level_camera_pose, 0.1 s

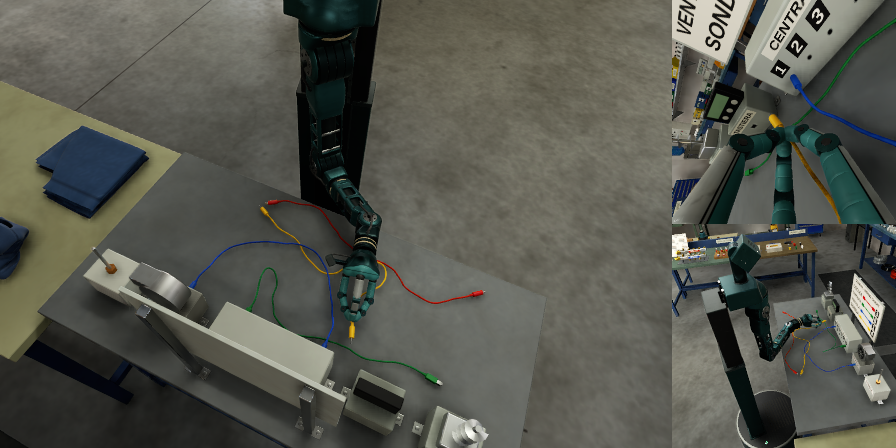R 87 959 368, -17 45 -88, 7 89 44, 0, tips 0 -5 152, 6 4 153, -6 3 153. Base. Camera 1032, 4 83 55, 100 -5 0
R522740342483545412507589544000t500500500i500500500m500500500 B500500500

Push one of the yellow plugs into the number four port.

R509739346474543413511590542046t500529478i464479465m537478463
